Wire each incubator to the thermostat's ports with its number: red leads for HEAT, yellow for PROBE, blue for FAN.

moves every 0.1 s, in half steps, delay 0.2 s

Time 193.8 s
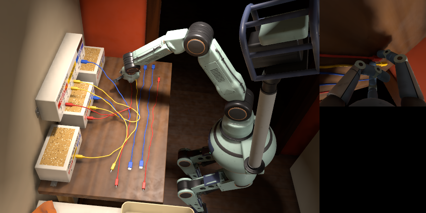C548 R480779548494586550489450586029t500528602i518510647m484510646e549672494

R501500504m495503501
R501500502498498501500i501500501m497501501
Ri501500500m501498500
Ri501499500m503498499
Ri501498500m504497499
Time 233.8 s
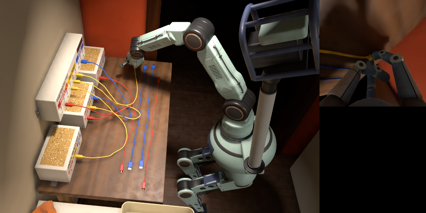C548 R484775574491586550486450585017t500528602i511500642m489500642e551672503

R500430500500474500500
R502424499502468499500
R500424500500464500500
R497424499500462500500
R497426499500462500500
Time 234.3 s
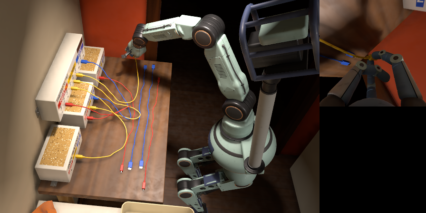C548 R484756574482586547470450581017t500528602i511500642m489500642e561664499

R489436493499462498500
R479446489499462498500
R466462483500462500500
R455476476500462500500
R447494473500464500500
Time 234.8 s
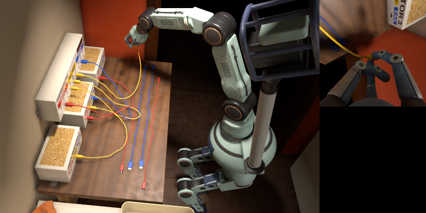C548 R480739572467587537443450565017t500528602i511500642m489500642e567661497

R445508474500464500500
R453526477500462500500
R466538483501462502500
R479554491501462502500
R490564495500464500500
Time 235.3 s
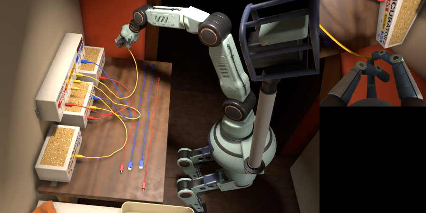C548 R467741565457587524424451542017t500528602i511500642m489500642e562665500

R496574500500462500500
R494574502500464500500
R483566500500470500500
R469552497500476500500
R460534496
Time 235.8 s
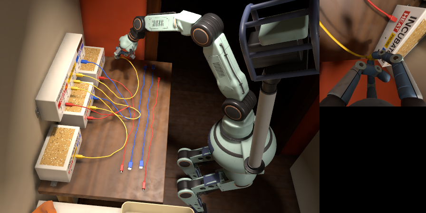C548 R464759563451587508414451514017t500528602i511500642m489500642e555671508

R460518496501496502500
R475506496
hold
hold
hold
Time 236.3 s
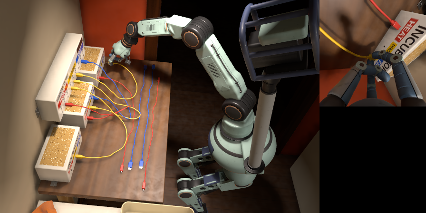C548 R456766562451587504413450507017t500528602i511500642m489500642e550676510

hold
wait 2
R495508491499500503500
R489520483500500506500
R486530473501498508500
R485534471502498510500
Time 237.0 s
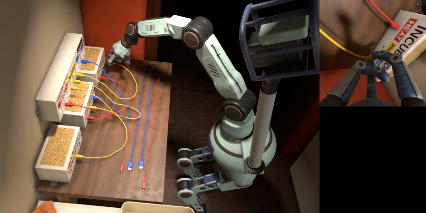C548 R455767561449586504414449507017t500528602i511500642m489500642e549676510

R487526482501500508500
R489514493
R491506499
R492502501
R494500500
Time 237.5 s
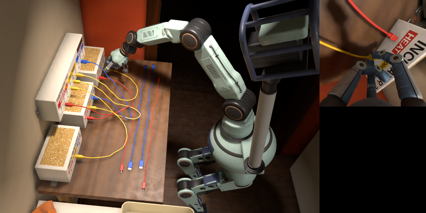C548 R451773556444583505417444506017t500528602i511500642m489500642e547678509

R494500500
R494500502
R494500502
hold
hold
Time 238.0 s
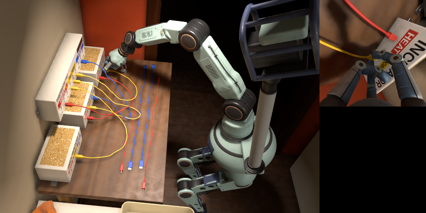C548 R450773556444583504417444506017t500528602i511500642m489500642e546679510

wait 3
R496500500
R492500501
R490500502500498500500
R488500502501498502500
R490500502
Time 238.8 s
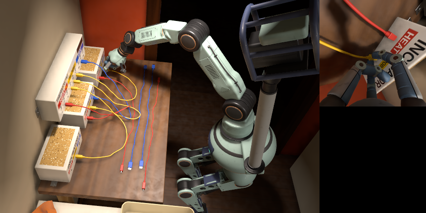C548 R449773557444583504417444506017t500528602i511499642m490499642e546679510

R489500500
R487502500
R485502501
R483502500
R481502501
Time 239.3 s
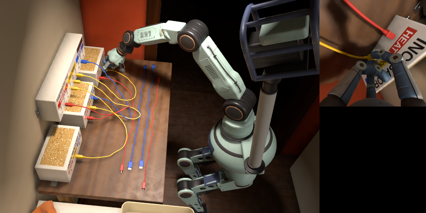C548 R447773557444583504418444505017t500528602i511497641m490497641e545680510

R484502502
hold
hold
hold
hold
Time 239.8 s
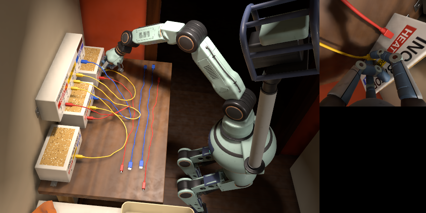C548 R446773557444583504418444505018t500528602i511495640m489495640e544681510

R500502500
R506502500
hold
R502502499
hold
hold
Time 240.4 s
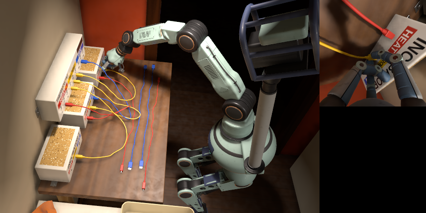C548 R447773557443582504418443505017t500528602i511498642m489498642e545680510

R498500501t500500501i497503498m504503498
Ri510506499m490506499
hold
Ri510506498m490505498
Ri509507502m491507502
Rt500500499i502506505m498506505
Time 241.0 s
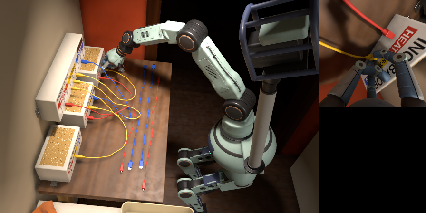C548 R446773557443582504418443505027t500528603i518503641m482503640e545680510

Ri496504505m503504505
Ri495502504m504502504
Ri495501503m505501503
Ri494502503m505502503
Ri494503502m506503502
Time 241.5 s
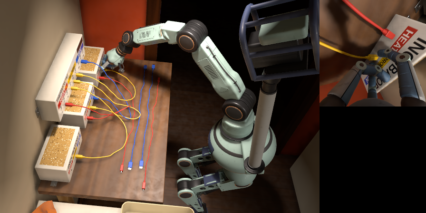C548 R447773557443582504418443505032t500528602i520509646m480509646e545680510

Rt500500501i494504501m506504501
R500498500i497505499m503505499
R506486500i501506498m500506498
R516470498i507506498m494506498
R529450493i506498500m494498500
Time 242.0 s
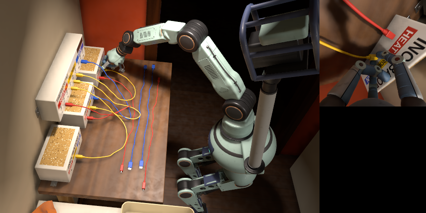C548 R447772557444582504418443505026t500528603i514511647m486511647e546679510

R539432490500498500500i503496501m496496501
R546422485m499496501
R530448489i499499500m501499500
R511482496
hold
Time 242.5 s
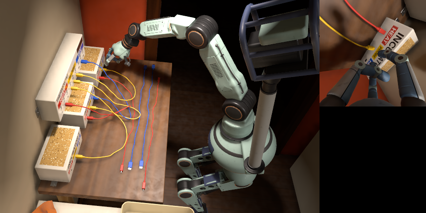C548 R456756554443582504418443504031t500528603i519510647m481510647e556669504

hold
R494510502
R487524505
R484528508
R489518506500502500500
